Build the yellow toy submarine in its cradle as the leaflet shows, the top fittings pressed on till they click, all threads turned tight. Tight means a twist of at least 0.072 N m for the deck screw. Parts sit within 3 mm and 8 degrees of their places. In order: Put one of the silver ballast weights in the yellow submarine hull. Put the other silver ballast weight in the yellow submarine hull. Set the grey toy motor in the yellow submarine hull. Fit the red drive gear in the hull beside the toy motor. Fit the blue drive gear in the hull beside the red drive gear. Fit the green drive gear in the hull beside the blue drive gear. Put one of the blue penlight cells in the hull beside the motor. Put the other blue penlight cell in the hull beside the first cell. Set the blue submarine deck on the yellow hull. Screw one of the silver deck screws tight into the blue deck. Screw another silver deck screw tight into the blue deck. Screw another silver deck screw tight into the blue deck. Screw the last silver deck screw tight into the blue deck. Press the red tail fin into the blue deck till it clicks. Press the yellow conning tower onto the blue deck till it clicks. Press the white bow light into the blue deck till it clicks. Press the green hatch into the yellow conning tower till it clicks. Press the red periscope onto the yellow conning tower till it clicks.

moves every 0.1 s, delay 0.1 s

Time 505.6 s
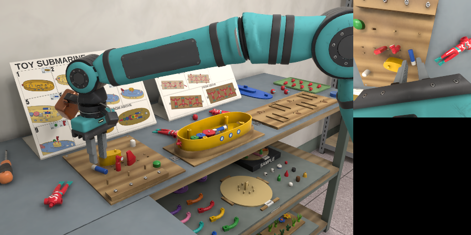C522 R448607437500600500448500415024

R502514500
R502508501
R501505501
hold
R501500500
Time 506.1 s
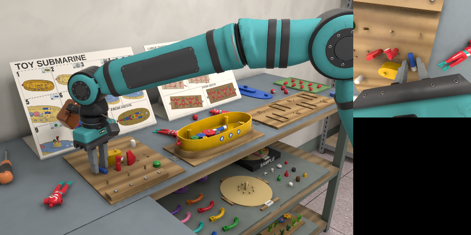C522 R449614437500600500448500415024

hold
hold
hold
R501499500500501500476
hold
hold
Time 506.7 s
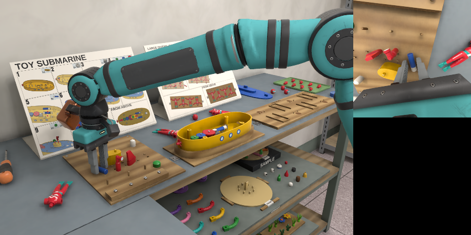C522 R448614437500600500448500415022

hold
R501498500
R501495500
R501491500
R501483500
R501476501
R501469501
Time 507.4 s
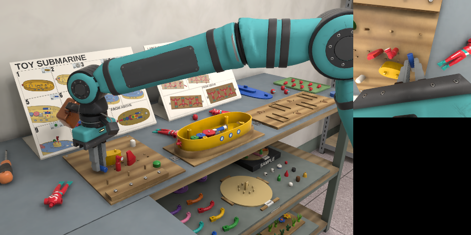C522 R448612437500600500447500415013

R504465502500499500500
R516466507500496500500
R530470515500492500500
R546477524500487500500
R555485529500482500500
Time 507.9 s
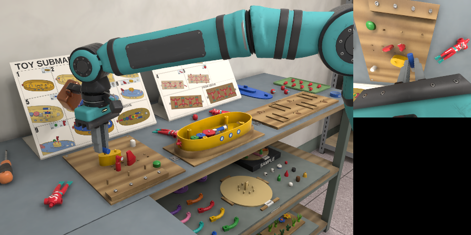C522 R453598440500600500451500413013

R560491531500478500500
R561493531500476500500
R562495531500475500500
R562496532500474500500
R562497532500473500500
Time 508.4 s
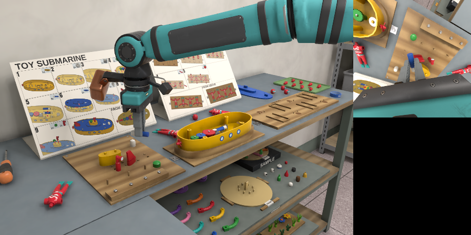C522 R478594453500600500482500402013

R561497532501473500500
R561498531501473500500
R561499531501473500500
R561499531500474499500
R561500531500474499500
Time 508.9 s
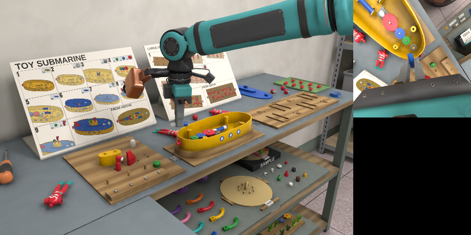C522 R505594468499600500524500403013

R561501531500476499500
R560502531500477500500
R557504529500480500500
R552505527501484499500
R540506521501490499500
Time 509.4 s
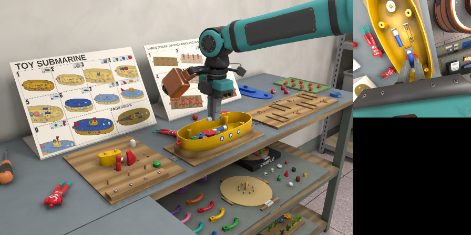C522 R531595482499600499558500418013

R527506514
R515505507
R507504503
R503502501
R501501500
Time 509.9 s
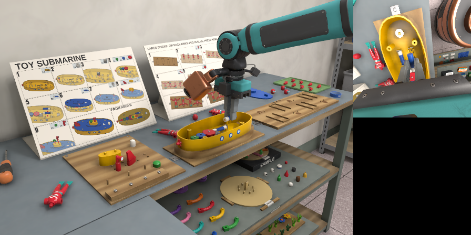C522 R543598489500600500565500424013

hold
hold
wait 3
R500499498
hold
hold
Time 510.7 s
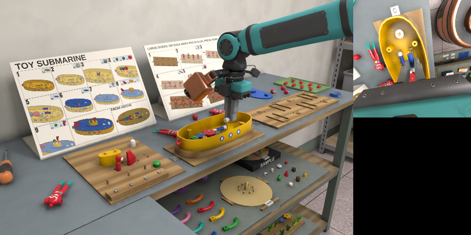C522 R543598489500600500564500424013

hold
R500503499
R500508499
R500514499
R501515499
R501515499
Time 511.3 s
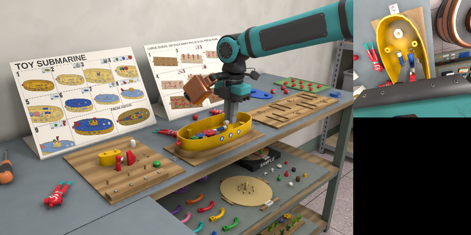C522 R543601489500600500564500424013

R501513499
R500510499
R500508500
R500507499
R501507499
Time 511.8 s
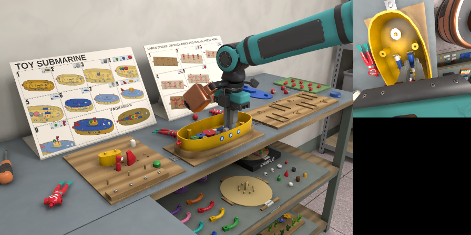C522 R543607489500600500564500424013

R501507499
R501506499
hold
R500501499
hold
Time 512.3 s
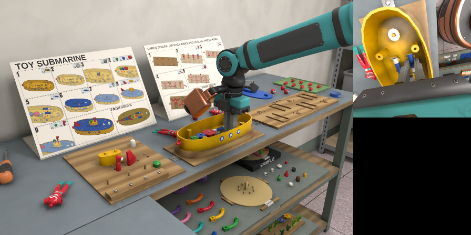C522 R543611489500600500564500424013

hold
R500499500500500500510
R501499500500499500507
hold
R501499499
R500497499
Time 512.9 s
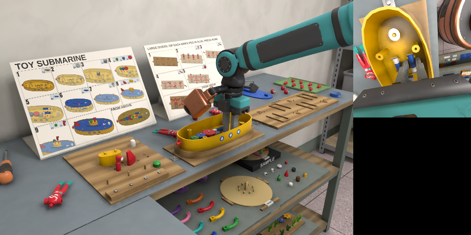C522 R543611489500600500565500424020

R500495499
R500489499
R501483499
R503476501500501500500
R507470505500503500500
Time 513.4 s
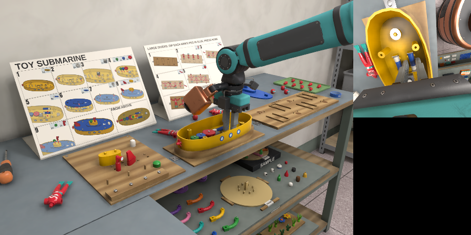C522 R543608489500600500565500424020

R514466515500509500500
R524466527500517500500
R531470539500524500500
R535476547500529500500
R535481551500532500500
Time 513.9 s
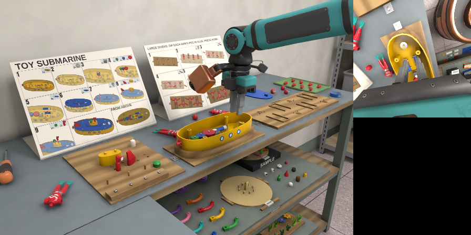C522 R550594497500600500551500414020

R533484553501534500500
R531486554501535499500
R530488556501536499500
R528490557500537499500
R527491558500537499500
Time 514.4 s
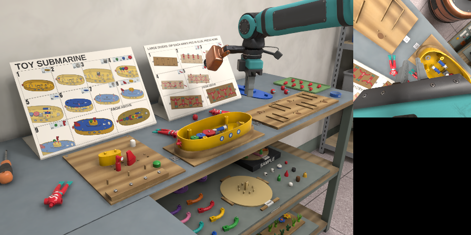C522 R564587521499600500501500400020

R524492558501536499500
R523493559501535499500
R522494560501533500500
R520495561501531500500
R518496561501527499500
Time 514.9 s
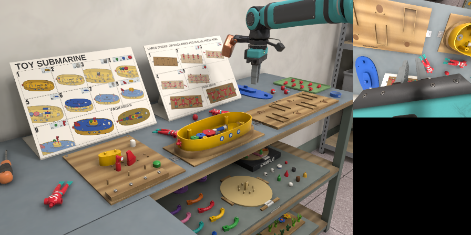C522 R575584548500600499448499415020

R516497561501522499500
R515499562501515499500
R513500562501508500500
R512501562
R509503562
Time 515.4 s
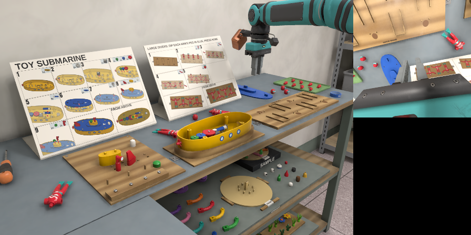C522 R582583576500600500424500435020

R507506562
R505510561
R502514560
R500519559
R496525553
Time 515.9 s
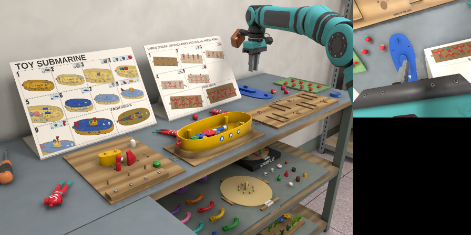C522 R584587604500600500423500436020

R494531543
R494530529
R496525515
R498516506
R500509501
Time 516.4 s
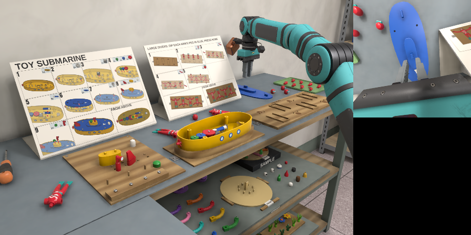C522 R582600623500600500424500436020

R500504499500500500500
hold
R500500499
hold
hold
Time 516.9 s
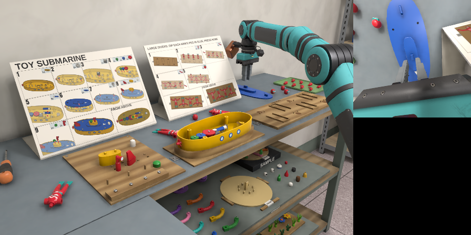C522 R582603623500600500424500436020

R500503498500500500530
R500509497
R500514497
R501514498
R501514498
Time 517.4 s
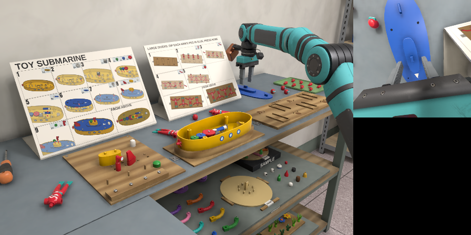C522 R582607623500600500424500436050

R501514499
R500513499
R500512499
R500510499
R500506499
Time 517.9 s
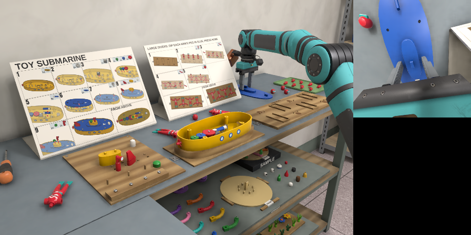C522 R582614623500600500424500436050

R500503498
hold
hold
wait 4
R500497499
hold
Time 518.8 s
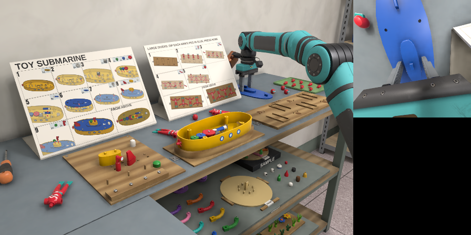C522 R582615623500600500424500436050

hold
hold
R501498498500500500460
R501498498500500500460
R501498499500500500461
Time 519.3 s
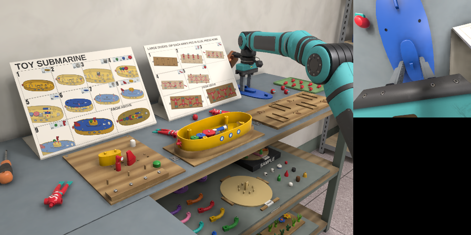C522 R582615623500600500424500436038

R500498499
hold
R500495498
R500490498
R500482499
R500475499
R500469499
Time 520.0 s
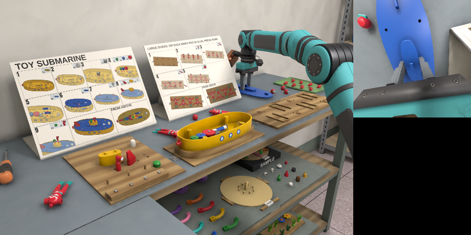C522 R582613623500600499424500436037

R501463498
R501456495501503500500
R502450490500507500500
R502448477500515500500
R501450464500522500500
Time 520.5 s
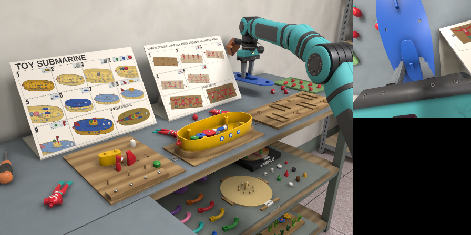C522 R582597622500600500421500438037

R500459451500528499500
R498467442499531499500
R495478438499532499500
R493485435499534499500
R491491434500535499500
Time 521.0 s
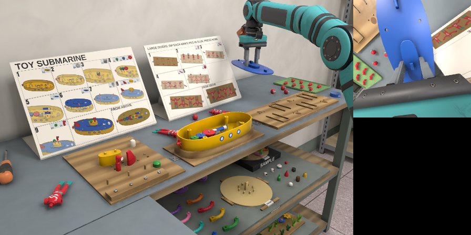C522 R582580601500600499403500475037

R489495434499535499500
R487498435499535499500
R485500435499535499500
R483502435499534499500
R482503436500533499500
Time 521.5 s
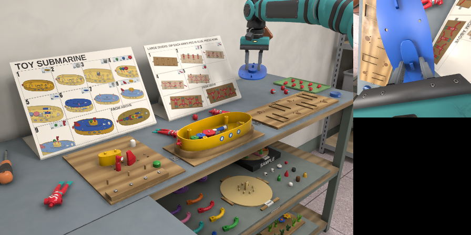C522 R577579572501600498405502530037

R480505437499531499500
R479506437499529499500
R478507438499524499500
R476507438499518499500
R474508440
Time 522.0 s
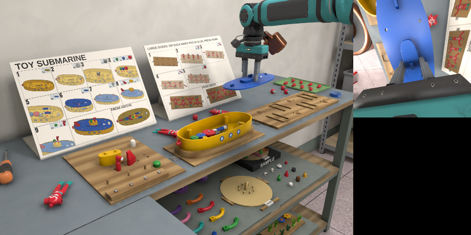C522 R568582544501600497429503570037

R473508440
R471509441500500500500
R470509442
R468510443
R466510444
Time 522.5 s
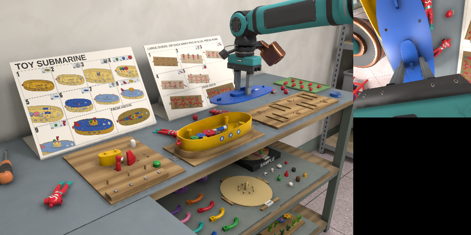C522 R557587518502600497435504576037

R464511446
R462511448
R463511453
R465510459
R472508470
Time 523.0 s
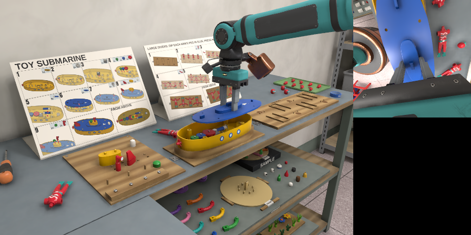C522 R541593494502600497435504576037

R479506481
R488504490
R494503495
hold
hold
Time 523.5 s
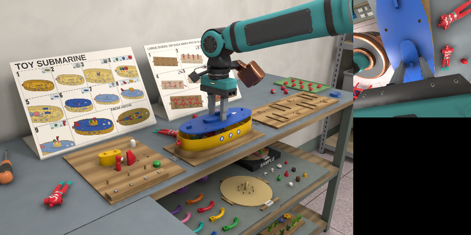C522 R532596485502600496435504576037

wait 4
R501499500
hold
hold
hold
R500502499500501500500
R500506499
R500507499
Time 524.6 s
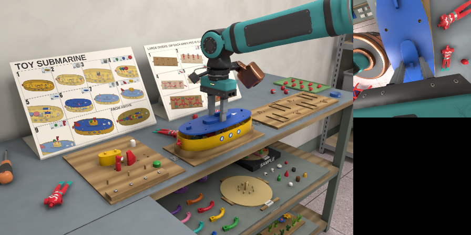C522 R532597485502600496436504576037

R501505499
R501502500
R500500501
R500499503
R500499503
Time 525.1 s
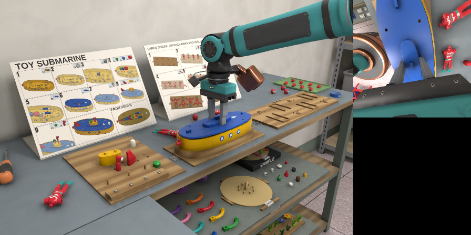C522 R532599485502600496436504576037

hold
R501501501502500501500
R501502500503500501500
R501503499503500501500
R501502499503500501500
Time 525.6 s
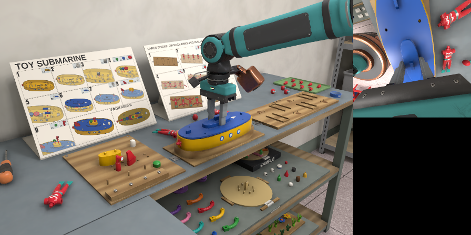C522 R532600486501600498436502577037

R501502498
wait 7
R500499499
hold
hold
R501500499500500500510
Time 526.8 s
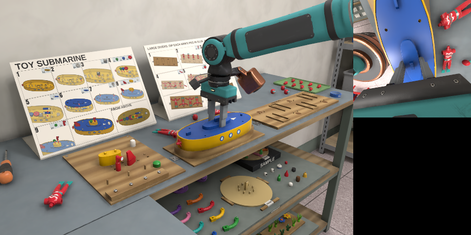C522 R532601486500600500436500577037

R501500499500500500509
hold
hold
R500497499
R501494499
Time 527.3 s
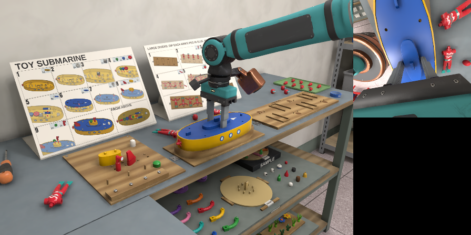C522 R532601485500600500436500577046

R501489499
R501483499
R497479495500496500500
R491476488500491500500
R482479477500481500500
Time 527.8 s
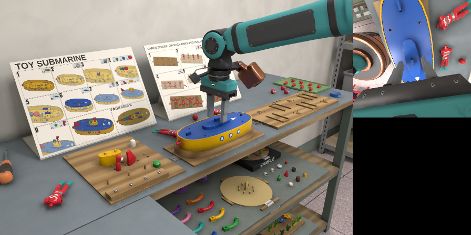C522 R532596485500600500434500575046

R474486466500470500500
R469494460500461500500
R467499459500457500500
R469502461500457500500
R470504462500457501500
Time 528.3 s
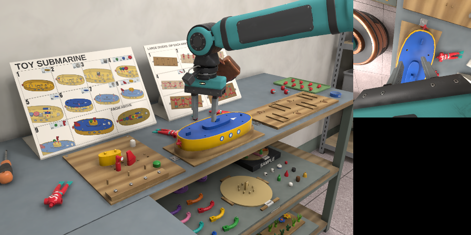C522 R519591470501600500406501533046

R471505463500457501500
R472505464499457501500
R472506464499457500500
R472507464499457500500
R471508463500457501500
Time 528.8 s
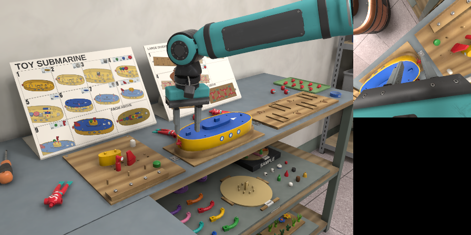C522 R507594453501600500406501467046

R469509462500458501500
R469511461500460501500
R470512462499464501500
R476512468499472501500
R483510477499484501500
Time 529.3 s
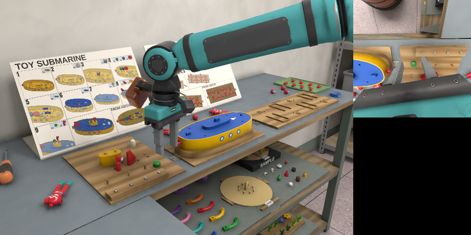C522 R493599436500600500443501418046

R490508487
R495506494
R499504498
R500501499500500500500
hold
